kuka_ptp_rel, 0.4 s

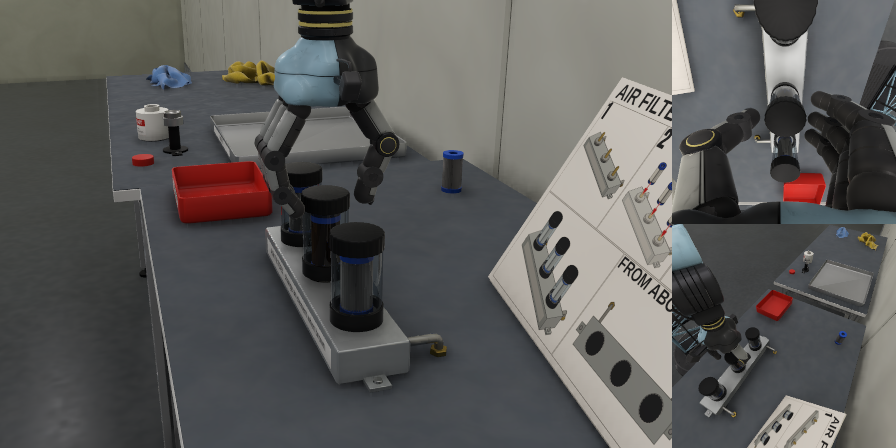R joints -19 31 -24 105 17 47 157, 702 0 150, 0 0 -100, -99 -16 0, 66, tips 0 -45 176, 30 43 178, 0 44 178, -30 43 178. Torso joints 513. Camera 655 -830 425, 6 93 -36, 100 -7 0

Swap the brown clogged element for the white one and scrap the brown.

GRIP(47.6)
SET_thumb({thumb_x 0.0, thumb_y 11.1, thumb_z 0.0})
SET_index({index_x 0.0, index_y -10.8, index_z 0.6})
SET_middle({middle_x 0.0, middle_y -10.9, middle_z 0.0})
SET_ring({ring_x 0.0, ring_y -11.8, ring_z 0.1})
